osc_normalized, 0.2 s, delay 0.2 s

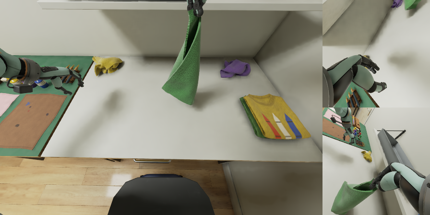R 500 -68 1140, 0 0 -100, 72 69 0, 0, tips 7 42 102, 16 26 98, 3 47 107. L 509 341 903, 0 0 -100, -88 48 0, 37, tips 12 -15 104, 18 -64 105, 4 -64 105. Base. Head 0 41. Camera 221 1 1220, 53 0 -85, 0 -100 0

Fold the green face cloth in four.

[-0.002, -0.022, 0.075, 0.000, 0.002, 0.063, 1.00, 0.000, 0.000, 0.000, 0.000, 0.000, 0.000, 0.000, 0.000, 0.000, 0.000, 0.000, 0.000, 0.000, 0.000, 0.000, 0.10, 0.000, 0.000, 0.000, 0.000, 0.000, 0.000, 0.000, 0.000, 0.000, 0.000, 0.000, 0.000, 0.000, 0.000]
